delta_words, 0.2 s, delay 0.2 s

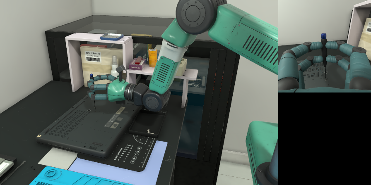R -174 359 803, -91 0 42, 42 1 91, 5, tips 19 -11 130, 18 10 130, -18 10 130, -18 -11 130. Camera 1280, 0 44 90, 100 0 0

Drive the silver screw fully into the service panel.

R left 1 up 1 near 2 ccw 25 close 5t500511493i500481487m500480485r500521484
